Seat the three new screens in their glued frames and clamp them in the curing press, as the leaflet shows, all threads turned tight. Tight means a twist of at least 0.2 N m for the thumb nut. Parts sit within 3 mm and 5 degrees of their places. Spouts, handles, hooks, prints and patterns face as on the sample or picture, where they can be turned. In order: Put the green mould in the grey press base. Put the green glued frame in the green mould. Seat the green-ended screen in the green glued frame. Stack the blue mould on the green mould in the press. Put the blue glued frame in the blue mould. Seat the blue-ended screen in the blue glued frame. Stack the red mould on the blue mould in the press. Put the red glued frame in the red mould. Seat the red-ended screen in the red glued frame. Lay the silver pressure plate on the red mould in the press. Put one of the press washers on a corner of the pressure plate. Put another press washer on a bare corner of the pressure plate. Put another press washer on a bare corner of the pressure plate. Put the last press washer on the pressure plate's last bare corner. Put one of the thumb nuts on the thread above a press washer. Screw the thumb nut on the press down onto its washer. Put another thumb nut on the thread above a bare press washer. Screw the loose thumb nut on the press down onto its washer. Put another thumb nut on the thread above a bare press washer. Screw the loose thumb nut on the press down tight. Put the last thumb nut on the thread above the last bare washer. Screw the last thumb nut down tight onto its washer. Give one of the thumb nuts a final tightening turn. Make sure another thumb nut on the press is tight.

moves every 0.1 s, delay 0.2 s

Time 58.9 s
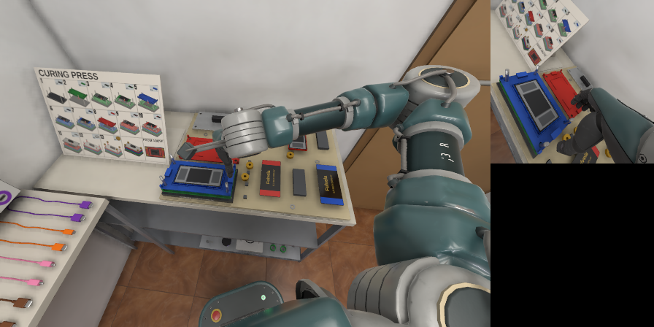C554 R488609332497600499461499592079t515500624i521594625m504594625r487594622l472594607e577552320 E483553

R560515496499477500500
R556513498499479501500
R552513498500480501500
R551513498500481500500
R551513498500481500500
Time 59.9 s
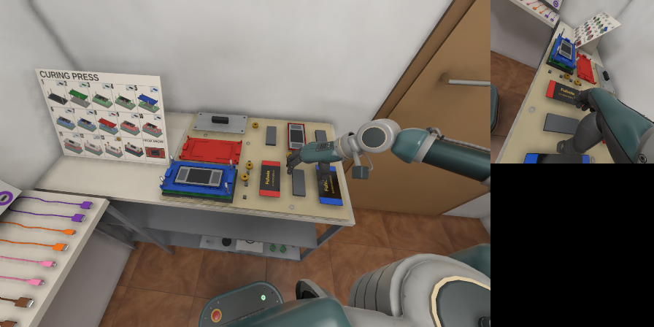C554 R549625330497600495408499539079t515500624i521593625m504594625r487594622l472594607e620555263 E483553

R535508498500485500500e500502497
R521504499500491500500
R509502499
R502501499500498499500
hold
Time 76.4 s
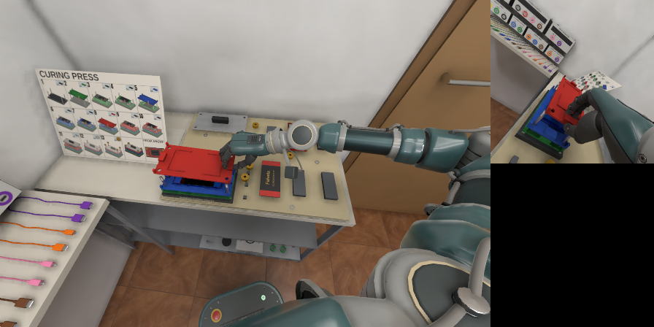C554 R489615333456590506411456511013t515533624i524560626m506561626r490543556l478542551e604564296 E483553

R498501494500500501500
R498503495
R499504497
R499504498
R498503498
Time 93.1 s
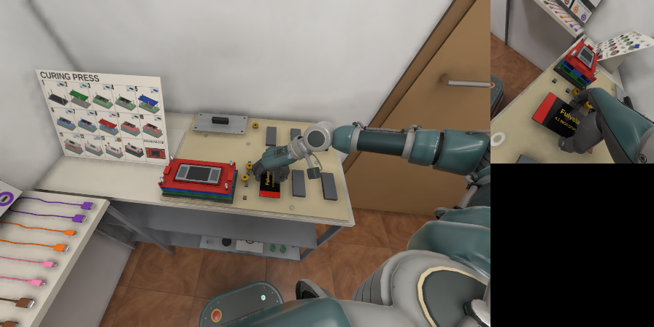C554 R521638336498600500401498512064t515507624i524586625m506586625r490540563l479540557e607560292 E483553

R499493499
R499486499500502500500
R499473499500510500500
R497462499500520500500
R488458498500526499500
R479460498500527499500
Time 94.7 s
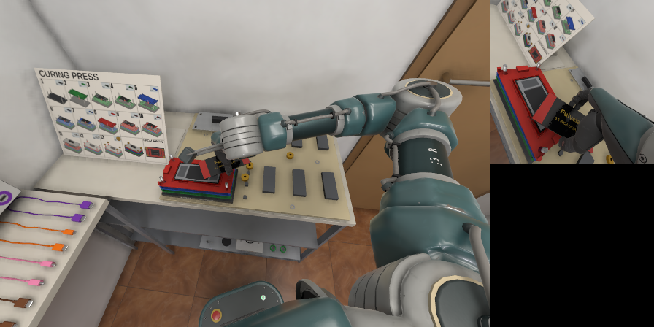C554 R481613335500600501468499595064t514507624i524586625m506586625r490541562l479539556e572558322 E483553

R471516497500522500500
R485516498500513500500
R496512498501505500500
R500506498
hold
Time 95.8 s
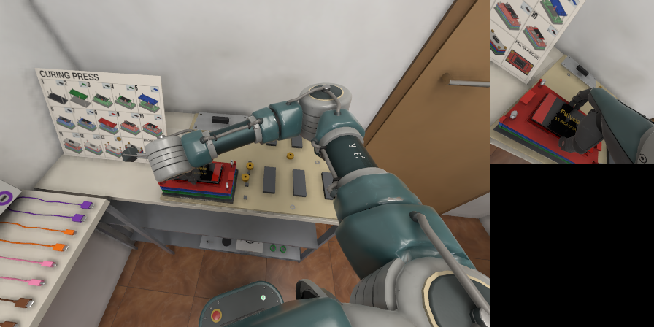C554 R463621333500600502512498599064t514507624i524586625m506586625r490541562l479539556e539565329 E483553

R500504499
R500504499
R499503499t501502500
Rt500501500i500499500m500499500
R499499499t500499500i500501500m500501500
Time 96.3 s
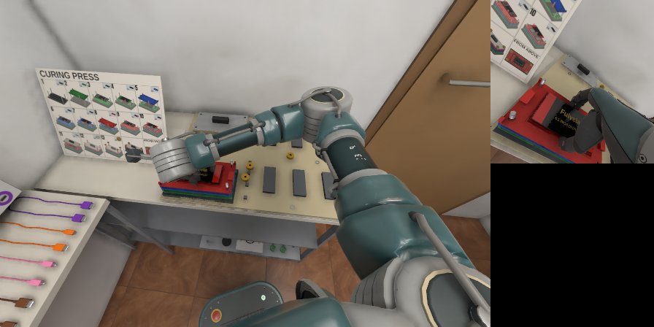C554 R463623334498600502513498599064t514507624i524586625m506586625r490541562l479539556e540566329 E483553

Rt500499500i500502500m500502500
Rt500498500i500503500m500503500
Rt500497500i500503500m500503500
Rt500496500i500504500m500503500
Rr500500502l500500502
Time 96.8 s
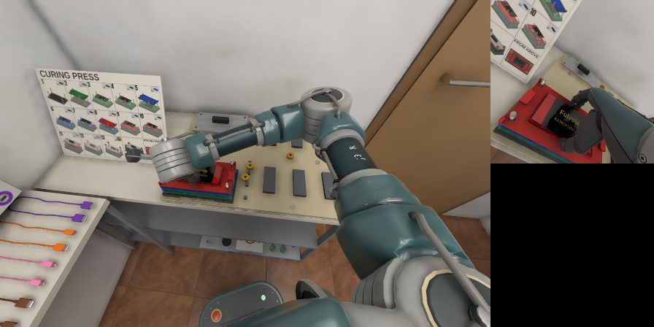C554 R463623334498600502513498599069t514505624i524589625m506589625r490541562l479539556e540566329 E483553

hold
R500499499t501500500m500501500r500499503
R500496499r500500502l500500502
R499493499t501504500i500497500m500497500r500499502l501500502
R495494499500500499500t500509500i500492500m500491500
R491497499500499498500t500506500i500489500m500490500r500500501
R489499500500499498500t500505500i500495500m500495500e486496500
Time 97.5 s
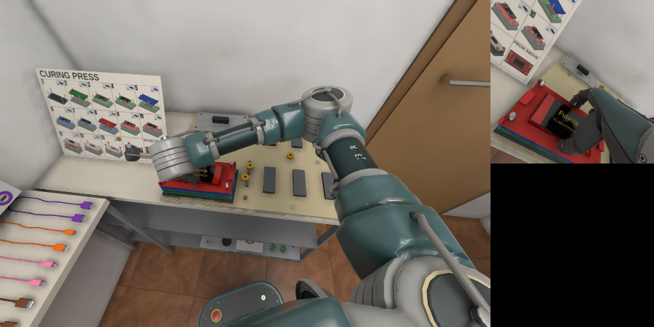C554 R463622334498600502513498599071t515504624i524590625m506589625r490540566l479539560e539566329 E483553

R489500500t500501500i499500500m501500500
Rt500505500i500499500m500499500r500500499l500500499
R498501499t500502500i500498500m500498500r499500500
R500501499t500502500i500499500r500500499
Rt500503500i500498500m500498500r500500498l500500499
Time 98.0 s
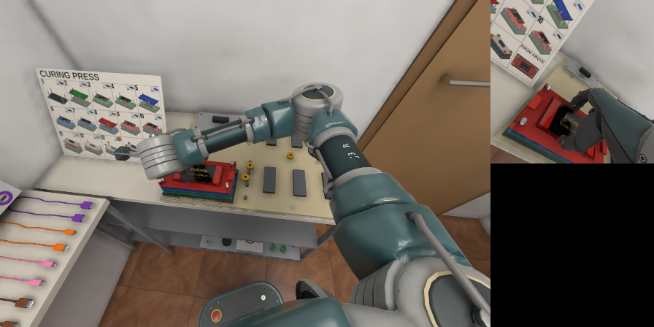C554 R459621334500600502512498599057t515511624i523583625m507583625r490540566l479539560e535565329 E483553

Rt500502500i500499500m500499500r501500500l500499500
Rt500501500r500500501l500500501
Rt500499500
hold
R499500499
R499501499
hold
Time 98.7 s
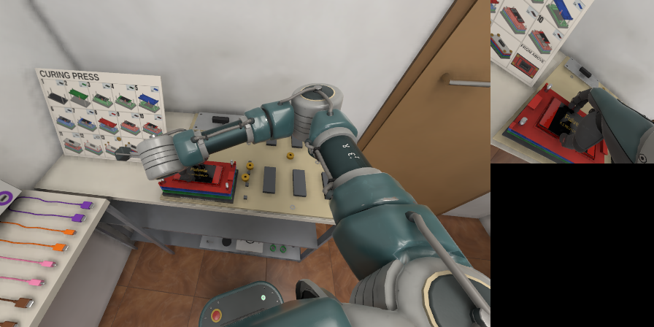C554 R459622334500600502512498599052t515513624i524580625m506580625r490540566l478539560e535565329 E483553

R500501499
R500501499
Rm500501500
R499502498
R499500499
hold
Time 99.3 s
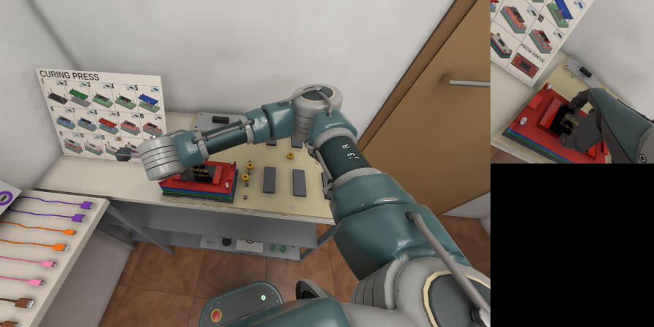C554 R459622334500600502512498599052t515513624i524580625m506580625r490540566l478539560e535565329 E483553

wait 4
R500500498
R501500498m500500501
R501500498m500500501
hold
R500500498
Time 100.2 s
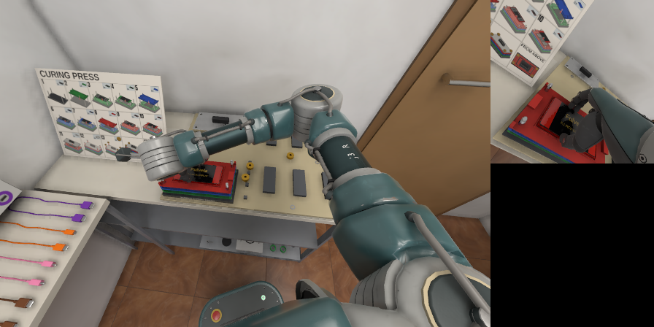C554 R459622334500600502512498599053t515513624i524580625m506581625r490540566l478539560e535565329 E483553

Rm500500499
R500500498
hold
R500500499
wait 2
R500493500t500503500i500497500m500498500
R501488505t500505500i500495500m500496500
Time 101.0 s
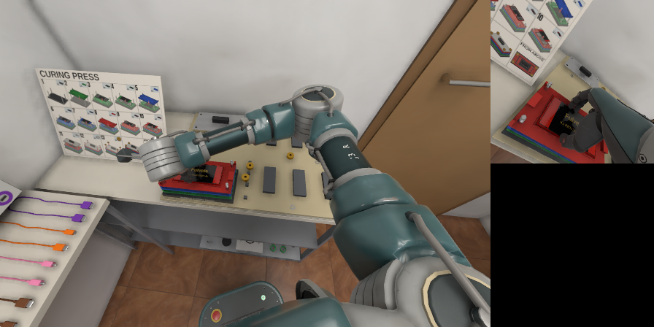C554 R459623334500600502512498599053t515513624i524580625m506581625r490540566l478539560e536566329 E483553

R504490521i500495500m500496500
R507496538t500504500i500495500m500496500
R510500550t500504500i500495500m500496500e517494500
R511501555t500504500m500496500e515493500
R511501557500501500500t500501500i500499500m500499500
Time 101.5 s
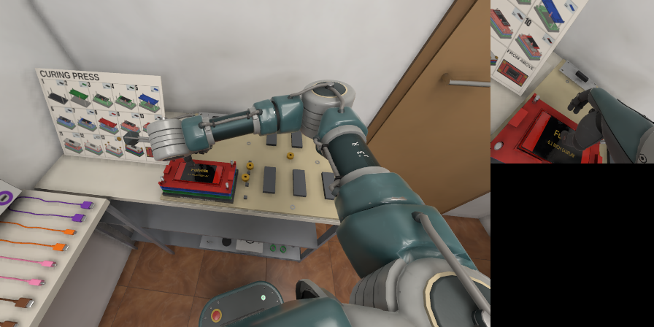C554 R462619349500600501512499599040t515519624i524573625m506575625r490540566l478539560e542563329 E483553

R511501557t500503500i500498500m500499500r500500498l500500498
R511501558500500500500t499500500i500499500r500500501l501500500
R511502558t500503500i500498500m500499500r500500499l501500499e498499500
R511502557t500501500i500501500m500499500r500500501l500500501e494499500
R511501556e487501501
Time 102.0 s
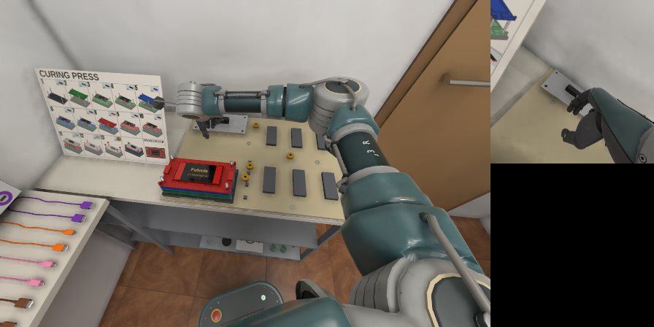C554 R468620378501600500513500599035t515522624i523570625m506573625r490540566l479539559e545562329 E483553

R510502552500500500500t500499500e483503500
R508504545
R504508527
R501512510
R499508501
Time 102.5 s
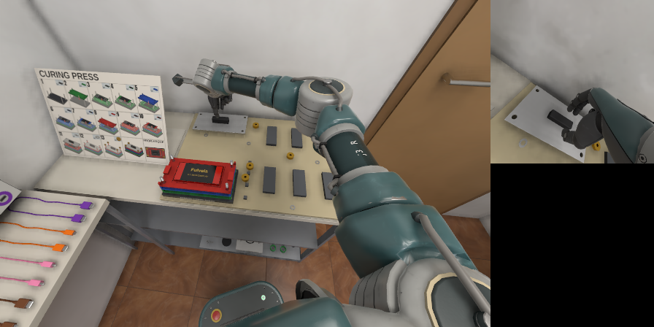C554 R475622406501600499513501599035t515522624i524571625m506572625r490540566l478539560e536563329 E483553

hold
hold
hold
hold
R499504498500500501500
R499509498
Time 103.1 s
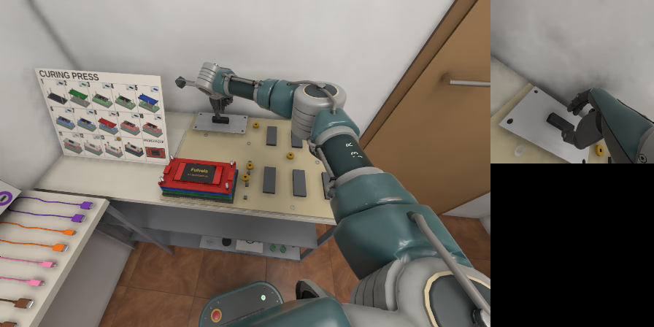C554 R475625407501600500513500599035t515522624i524571625m506572625r490540566l478539560e536564329 E483553

R499515498
R499518498501500500500
R499517498
R500512499t500503500i500497500m500498501
R500506499t500505500i500495500m500496501
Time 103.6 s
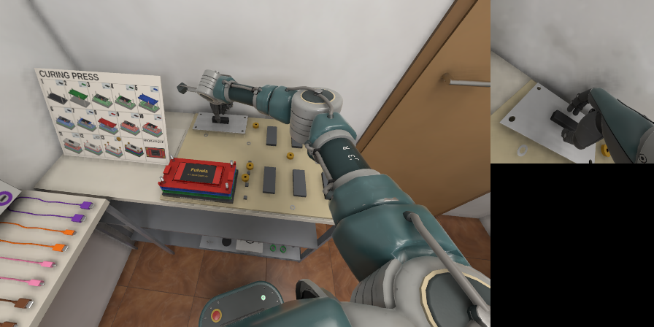C554 R474631406500600500513500599035t515522624i524571625m506572625r490540566l478539560e535567328 E483553

Ri500495500m500495500
R499500498t500504500i500495500m500494500
Rt500504500i500495500m500494500
Rt500504500i500495500m500495500
Rt500504500i500499500m500494500
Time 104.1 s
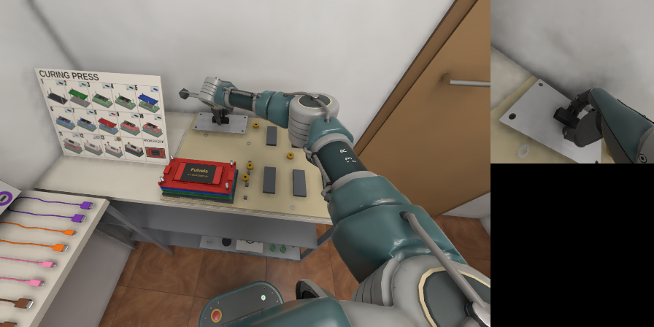C554 R474635406500600501513499599023t515527624i524565626m506566626r490540566l478539560e535569328 E483553

Rt500504500m500500499
Rt500502499i500497499m500498499
Rt501509497i499493498m500494497r500500498l501500498
Rt501515495i499490497m499490496r500500497
Rt502518494i499490497l501500497
R499495499r500500497
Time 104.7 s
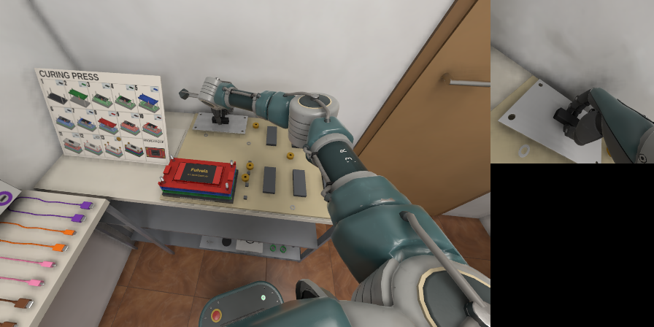C554 R474635406500600501513499599016t515531624i524562625m506562625r490540564l479539558e535569328 E483553

R499490498r500500497l501500497
R499480494r500500497e505488502
R498473486i498491497r500500497l500500498
R496471473r500500497l500500498
R494476461
